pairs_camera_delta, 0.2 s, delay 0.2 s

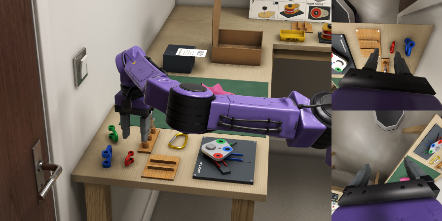R 513 -213 1516, 0 89 45, -89 21 -42, 94. L -83 66 1514, 1 89 45, -94 -15 31, 44. Camera 839, 0 -89 -45

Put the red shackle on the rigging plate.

R: position x=+0 y=+0 z=+0 | L: position x=-28 y=+29 z=+9 rotation rx=+0.1 ry=+0.3 rz=+0.7
